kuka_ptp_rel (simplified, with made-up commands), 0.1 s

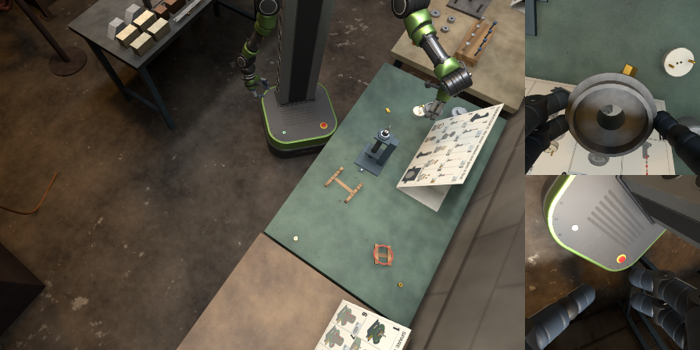R joints 102 -5 30 40 -41 95, 101 -253 645, -4 54 -84, -72 57 40, 29, tips 0 -24 145, 12 23 147, -12 23 146. L joints 12 26 58 -33 -105 -56, 564 381 943, 5 1 -100, -74 67 -3, 69, tips 0 43 145, 12 -44 147, -12 -43 147. Torso joints 822. Base. Camera 1198 -442 2042, -40 6 -92, 18 98 -2

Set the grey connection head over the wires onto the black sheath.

R: PTP_REL {A1 0.04, A2 0.03, A3 -0.05, A4 0.00, A5 0.00, A6 -0.05}
R: GRIP(28.9)
L: PTP_REL {A1 -0.10, A2 -3.07, A3 6.01, A4 3.96, A5 -0.43, A6 6.98}
L: GRIP(54.7)
